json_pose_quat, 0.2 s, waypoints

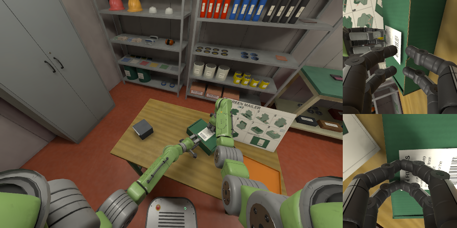R 596 -294 93, 1 0 -100, -62 79 0, 0, tips 18 -2 145, 18 7 145, -18 4 145, -18 -5 145. L 489 -166 109, 56 -71 -43, -27 34 -90, 11, tips 19 15 146, 18 -12 145, -18 -12 145, -18 13 145. Base. Camera 108 2 817, 66 1 -76, 2 -100 0
{"right": {"position": [0.596, -0.294, 0.093], "rotation": [0.004, -0.326, 0.945, -0.001], "gripper": 0.000, "thumb": [0.018, -0.002, 0.145], "index": [0.018, 0.007, 0.145], "middle": [-0.018, 0.004, 0.145], "ring": [-0.018, -0.005, 0.145]}, "left": {"position": [0.489, -0.166, 0.109], "rotation": [0.174, -0.278, 0.800, -0.503], "gripper": 0.011, "thumb": [0.019, 0.015, 0.146], "index": [0.018, -0.012, 0.145], "middle": [-0.018, -0.012, 0.145], "ring": [-0.018, 0.013, 0.145]}, "base": [0.000, 0.000, 0.000]}

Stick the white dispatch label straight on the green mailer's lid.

{"right": {"position": [0.595, -0.295, 0.087], "rotation": [-0.003, -0.326, 0.945, 0.001], "thumb": [0.018, 0.029, 0.122], "index": [0.018, -0.037, 0.109], "middle": [-0.018, -0.039, 0.108], "ring": [-0.018, 0.040, 0.108]}, "left": {"position": [0.486, -0.162, 0.074], "rotation": [0.172, -0.277, 0.804, -0.497], "gripper": 0.021, "thumb": [0.019, 0.019, 0.146], "index": [0.018, -0.018, 0.147], "middle": [-0.018, -0.018, 0.147], "ring": [-0.018, 0.019, 0.146]}}
